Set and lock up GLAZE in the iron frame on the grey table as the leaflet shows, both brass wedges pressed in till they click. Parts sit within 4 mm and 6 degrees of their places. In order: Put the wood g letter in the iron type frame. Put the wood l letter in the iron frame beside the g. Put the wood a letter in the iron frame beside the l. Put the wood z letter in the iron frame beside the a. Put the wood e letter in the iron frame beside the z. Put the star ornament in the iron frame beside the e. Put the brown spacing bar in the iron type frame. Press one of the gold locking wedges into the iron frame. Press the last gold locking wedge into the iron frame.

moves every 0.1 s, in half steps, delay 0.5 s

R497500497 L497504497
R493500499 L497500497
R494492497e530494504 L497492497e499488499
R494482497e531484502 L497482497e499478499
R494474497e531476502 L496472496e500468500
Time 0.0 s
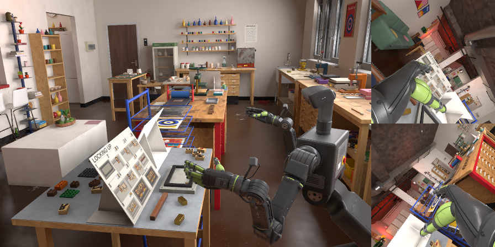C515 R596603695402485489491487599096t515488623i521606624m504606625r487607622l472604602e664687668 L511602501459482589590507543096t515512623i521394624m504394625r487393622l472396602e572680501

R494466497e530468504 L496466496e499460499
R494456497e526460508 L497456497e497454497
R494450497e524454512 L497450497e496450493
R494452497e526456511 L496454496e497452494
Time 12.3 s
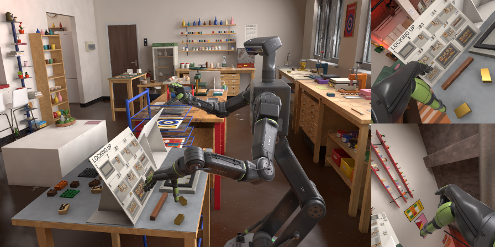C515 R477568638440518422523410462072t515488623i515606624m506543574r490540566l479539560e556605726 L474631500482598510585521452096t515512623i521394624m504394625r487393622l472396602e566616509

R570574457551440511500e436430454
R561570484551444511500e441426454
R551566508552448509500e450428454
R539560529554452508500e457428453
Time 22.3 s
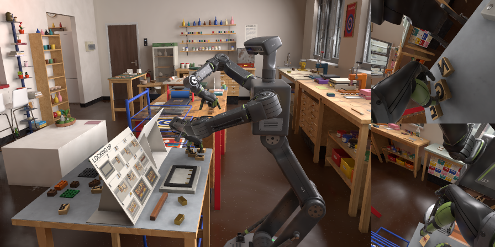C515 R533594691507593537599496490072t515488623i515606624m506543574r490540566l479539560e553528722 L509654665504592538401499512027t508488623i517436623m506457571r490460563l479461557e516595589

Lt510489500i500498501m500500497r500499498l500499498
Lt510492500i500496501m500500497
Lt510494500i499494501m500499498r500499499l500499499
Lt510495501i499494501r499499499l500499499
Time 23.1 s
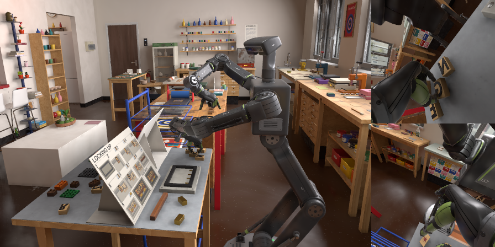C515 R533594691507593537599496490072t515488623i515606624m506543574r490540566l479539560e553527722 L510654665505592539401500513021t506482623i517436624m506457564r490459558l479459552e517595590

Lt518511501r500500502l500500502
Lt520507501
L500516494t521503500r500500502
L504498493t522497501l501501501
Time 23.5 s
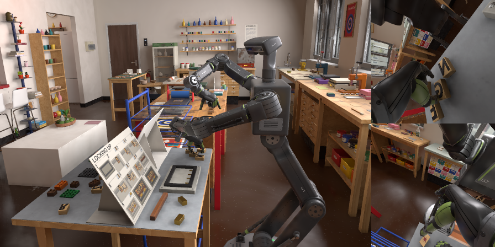C515 R534594691507593537599496490072t515488623i515606624m506543574r490540566l479539560e553527722 L511654665506592539401501513034t506486623i515419626m506457571r490460563l478460556e517595590

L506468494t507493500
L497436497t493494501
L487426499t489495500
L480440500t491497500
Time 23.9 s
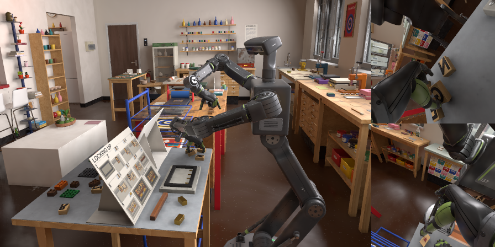C515 R533594691507593537599496490072t515488623i515606624m506543574r490540566l479539560e553528722 L510655666505592539401500514052t509502623i515414625m506457574r490460565l478460558e517595591

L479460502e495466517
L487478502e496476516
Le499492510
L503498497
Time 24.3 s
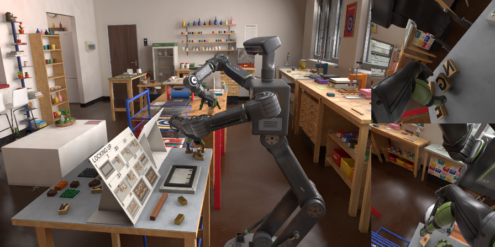C515 R533594691507593537599496490072t515488623i515606624m506543574r490540566l479539560e553527722 L509647665508593537401503513044t522495624i515414625m506457575r490460566l479461559e516593590

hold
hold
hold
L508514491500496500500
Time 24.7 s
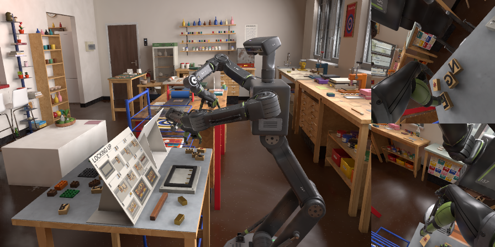C515 R533594691507593537599496490072t515488623i515606624m506543574r490540566l479539560e553528722 L506640666508593536401503513042t515493624i515414625m506457575r491460566l479461559e514587592

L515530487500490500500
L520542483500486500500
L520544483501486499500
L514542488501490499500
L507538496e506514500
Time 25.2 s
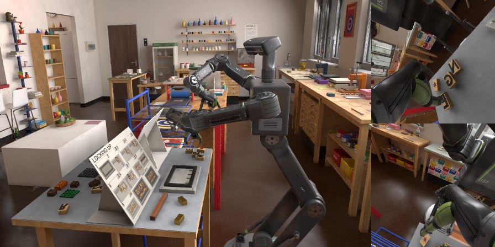C515 R533594691507593537599496490072t515488623i515606624m506543574r490540566l479539560e553527722 L506640666508593537401503513042t515493624i515414625m506457575r491460566l479461559e514587592

L504534499
L501528499
L503516497
hold
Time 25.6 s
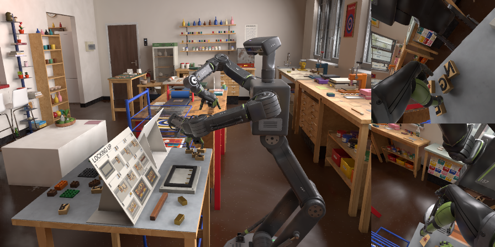C515 R533594691507593537599496490072t515488623i515606624m506543574r490540566l479539560e553527722 L509648663505593537400504505042t515493624i515414625m506457575r491460566l479461559e514593585

hold
Lt500494500i500507500
Lt500488500i500513500
Li500513500
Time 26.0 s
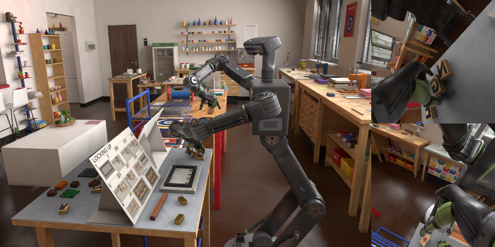C515 R533594691507593537599496490072t515488623i515606624m506543574r490540566l479539560e553528722 L510656663505593538400504503042t515493624i515414625m506457575r491460566l479461559e516596585

Lt500491500i500505500
Lt500499500i501503500m500500499
Lt500493499i501510499m500500497r500499498l500499498
Lt501487498i502517497r500500497l500500497
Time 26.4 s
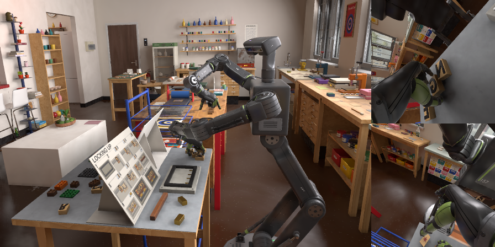C515 R533594691507593537599496490072t515488623i515606624m506543574r490540566l479539560e553527722 L510657663505593538400504503041t515492624i515415625m506457575r491460566l479461559e516597585

Lt501484498m500500497l501500497
Lt502481497i502518496m500500497r500500497l501500498
Lm500500497r500500497l501499498
Lm500500497l500500498
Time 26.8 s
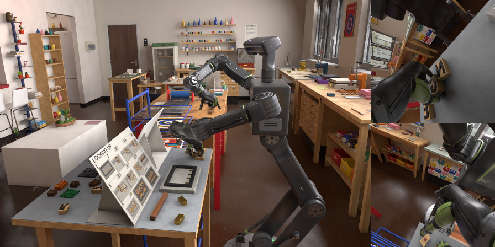C515 R533594691507593537599496490072t515488623i515606624m506543574r490540566l479539560e553528722 L510657663505593538400504503030t515484625i515423626m506457574r491460566l479461559e516597585

Lm500500497r499500497l500500498
hold
L501494496m500500497r500499497l500499498
L501480496
L501462496500498500500
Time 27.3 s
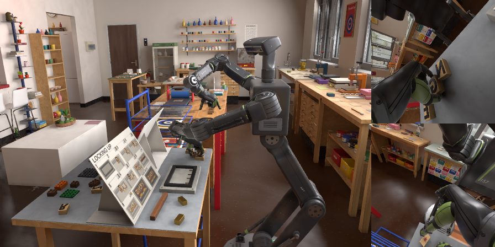C515 R533594691507593537599496490072t515488623i515606624m506543574r490540566l479539560e553528722 L510657663505593538400504503029t515485625i516425625m506457569r491460561l479460555e516597585

L498444490500488500500m500499498r499499499l500499499
L498434482500476500500
L494448466499456501500e483482414
L491468455500440500500m500499499r500499499l500499499e491490394
L491484449500432500500e501494387
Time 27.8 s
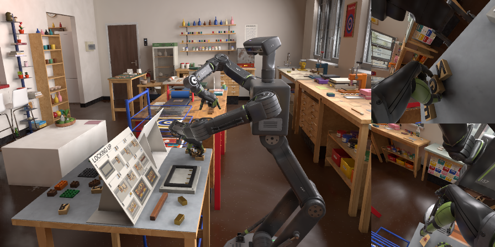C515 R533594691507593537599496490072t515488623i515606624m506543574r490540566l479539560e553528722 L510655663505593538400504503029t516485625i516425625m506457565r490460558l479460552e516596585

L491492449500430500500
L492496451500430500500
L491494452500430500500
L489494453500430500500r500499500
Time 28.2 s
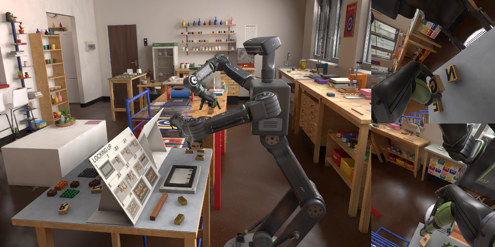C515 R533594691507593537599496490072t515488623i515606624m506543574r490540566l479539560e553528722 L508644659497593537401503484029t516484625i516425625m506456563r490459557l478459552e512592573

L489494453500430500500
L491496452500430500500
L489498453500430500500
L489498456501430499500
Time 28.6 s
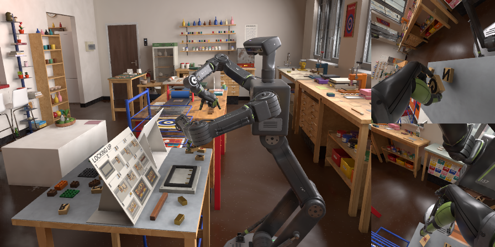C515 R533594691507593537599496490072t515488623i515606624m506543574r490540566l479539560e553528722 L505642649479593531422503437030t516484625i516425625m506455563r490458556l478458551e514590550

L487498456500428500500
L485500455499428501500
L485500455499428501500
L485502455499428501500
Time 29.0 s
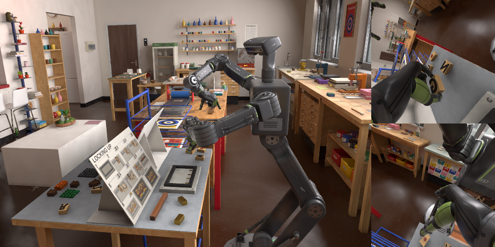C515 R533594691507593537599496490072t515488623i515606624m506543574r490540566l479539560e553528722 L502641638466593516463503407030t516484625i516425625m506455563r490457556l478458551e518587535

L484504456499430501500
L484504454499430501500
L484504454497428500500e498524525
L484506454497428500500e495520531
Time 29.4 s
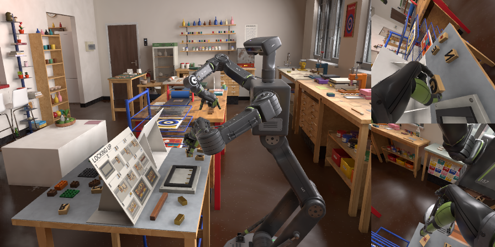C515 R533594691507593537599496490072t515488623i515606624m506543574r490540566l479539560e553528722 L499641628463593498514503401030t516484625i516425625m506455563r490457556l478458551e523594529

L485506455497430500500e495522534
L485506455497432500500e496522533
L487504459497438500500
L491504469497454500500
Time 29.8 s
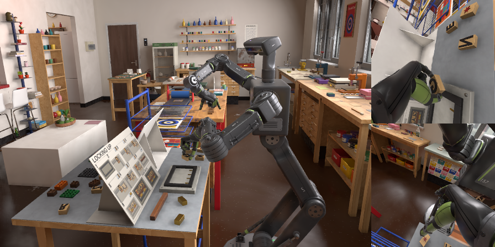C515 R533594691507593537599496490072t515488623i515606624m506543574r490540566l479539560e553528722 L496642617469593480562504421030t516484625i516425625m506455563r490457556l478458551e526601531

L494504477499468499500
L497500489499484499500
hold
hold
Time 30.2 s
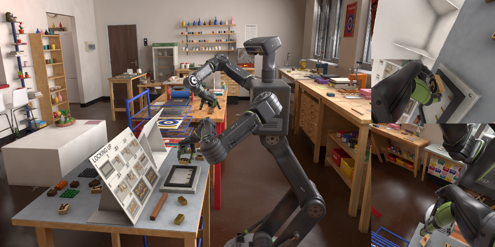C515 R533594691507593537599496490072t515488623i515606624m506543574r490540566l479539560e553528722 L493643607483593467593504463030t516484625i516425625m506455563r490457556l478458551e525605537

hold
L500502511499504504500
L500508520497508506500
L502516516499506504500
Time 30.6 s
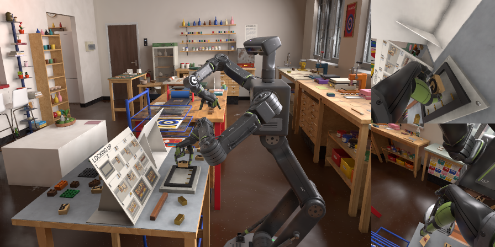C515 R533594691507593537599496490072t515488623i515606624m506543574r490540566l479539560e553528722 L491644602492593464599503487030t516484625i516425625m506455563r490457556l478458551e525608540

L503520506
L503520500
L503518500
L503514503
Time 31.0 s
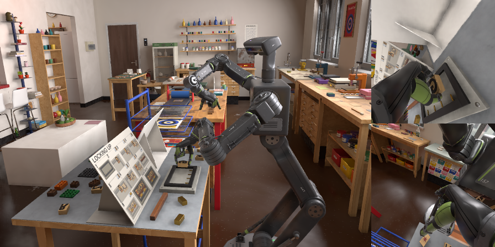C515 R533594691507593537599496490072t515488623i515606624m506543574r490540566l479539560e553528722 L491645603490592463599505485030t516484625i516425625m506455563r490457556l478458551e525608541

L503510506
L501506504
L501504501
hold
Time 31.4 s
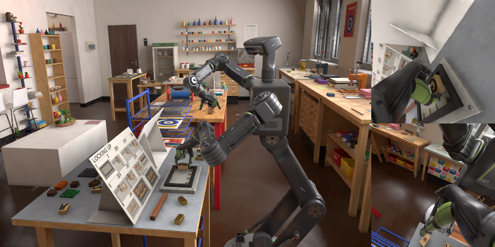C515 R533594691507593537599496490072t515488623i515606624m506543574r490540566l479539560e553528722 L491649605488592463598506483030t516484625i516425625m506455563r490457556l478458551e526610542

Lt502486498i501513498
Lt500495500i500505500
Lt500501500i500499500
Lt500504500i500497500
